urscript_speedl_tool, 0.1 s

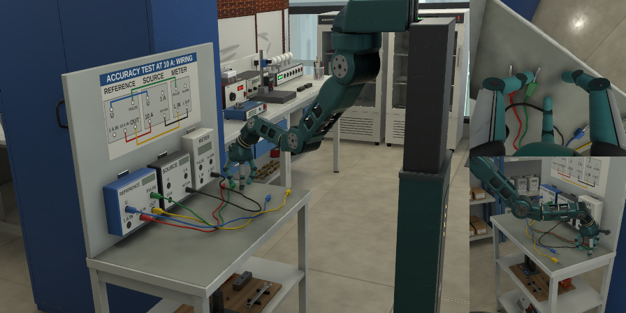R -11 719 1949, -4 100 2, 90 4 -43, 54, tips 0 -36 152, 31 18 152, -30 17 152. Base. Camera 1535, -1 30 95, 100 5 0

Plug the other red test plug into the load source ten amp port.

speedl(in_tool([0.000, 0.000, 0.000, 0.00, 0.00, 0.00]), a=5)
rq_move(158)
set_thumb([0.000, 0.000, 0.000])
set_index([0.000, 0.000, 0.000])
set_middle([0.000, 0.000, 0.000])
set_base([0.000, 0.000, 0.00])
